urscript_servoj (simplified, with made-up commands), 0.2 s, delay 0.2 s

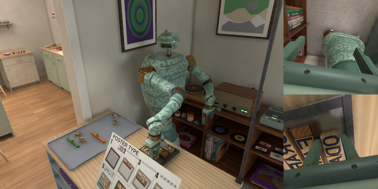R joints 89 -6 101 86 69 94 66, 438 -513 896, -1 0 -100, 6 -100 0, 44. L joints 25 43 -54 116 75 -110 92, 331 207 762, 0 0 -100, 0 -100 0, 110. Torso joints 339. Base. Camera 1102 -1137 1711, -70 57 -42, 65 76 -4
right: servoj([1.5449, -0.0994, 1.7565, 1.5063, 1.2081, 1.6352, 1.1539])
right: rq_move(153)
left: servoj([0.4429, 0.7512, -0.9468, 2.0289, 1.3081, -1.9145, 1.6039])
left: rq_move(0)
set_torso([0.339])
set_base([0.000, 0.000, 0.0000])

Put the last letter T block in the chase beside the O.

right: servoj([1.6215, -0.0768, 1.7634, 1.6256, 1.1491, 1.6505, 1.0609])
right: rq_move(132)
left: servoj([0.4438, 0.7516, -0.9468, 2.0312, 1.3097, -1.9169, 1.6065])
set_base([0.000, 0.000, 0.0001])
